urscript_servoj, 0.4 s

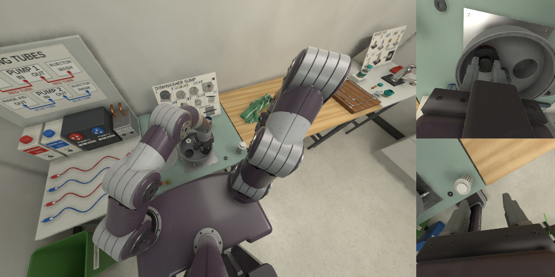R joints 49 8 29 109 0 34 151, 273 -438 1088, -1 0 -100, -33 -94 0, 63. L joints -48 44 23 82 0 30 -132, 357 -139 957, 0 -1 -100, 0 100 -1, 27. Torso joints 832. Base. Camera 4 -27 1691, 47 -18 -86, -36 -93 0
servoj([0.8584, 0.1439, 0.5060, 1.8996, -0.0074, 0.5952, 2.6284]) # right
rq_move(85) # right
servoj([-0.8337, 0.7747, 0.4068, 1.4270, 0.0023, 0.5245, -2.3115]) # left
rq_move(182) # left
set_torso([0.832])
set_base([0.000, 0.000, 0.0000])

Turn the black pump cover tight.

servoj([0.8569, 0.1449, 0.5056, 1.8992, -0.0079, 0.5951, 2.6303]) # right
servoj([-0.8321, 0.7750, 0.4062, 1.4258, 0.0030, 0.5275, -2.3140]) # left
rq_move(141) # left
set_base([0.000, 0.000, 0.0001])
